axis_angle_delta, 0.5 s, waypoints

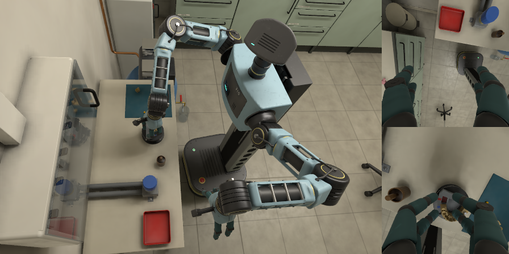R 476 18 101, 15 0 -99, 26 -96 4, 25, tips 19 -21 131, 19 20 131, -19 21 131, -19 -21 131. L 342 456 338, 0 0 -100, 0 -100 0, 112, tips 19 66 131, 19 -66 131, -19 -66 131, -19 66 131. Base. Camera 536 536 1133, -21 -42 -88, -96 24 12

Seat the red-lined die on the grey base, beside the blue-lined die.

right position: 0.7 -6.7 1.3; rotation: 0.01 -0.12 -0.99 32.6; gripper: 2.5; thumb: 0.0 0.0 0.0; index: 0.0 0.0 0.0; middle: 0.0 0.0 0.0; ring: 0.0 0.0 0.0
left position: 0.0 0.0 0.0; rotation: 0.95 0.31 0.05 0.1
base: 0.0 0.0 0.0
